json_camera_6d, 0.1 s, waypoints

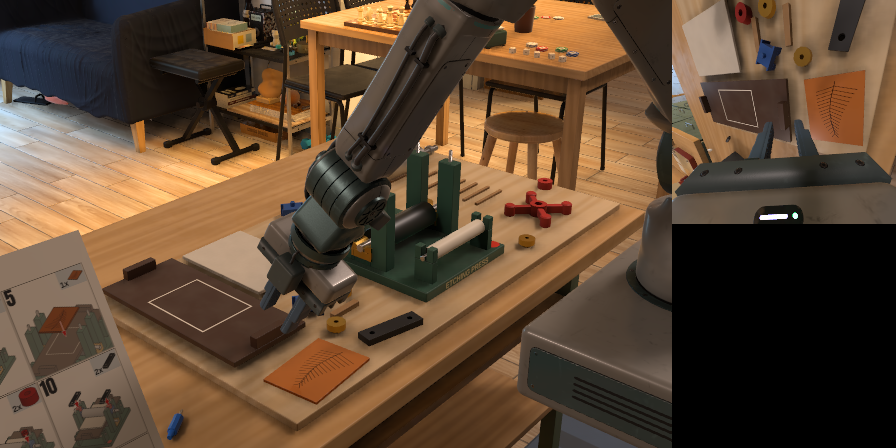R -67 106 1039, -36 65 67, 65 69 -32, 30. Base. Camera 615, -2 -91 -42
{"arm": {"position": [-0.067, 0.106, 1.039], "rotation": [0.670, -0.319, 0.671, 0.650, 0.689, -0.321], "gripper": 0.030}, "base": [0.000, 0.000, 0.000]}

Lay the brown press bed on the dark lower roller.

{"arm": {"position": [-0.082, 0.136, 1.072], "rotation": [0.670, -0.320, 0.670, 0.650, 0.689, -0.321], "gripper": 0.030}, "base": [0.000, 0.000, 0.000]}
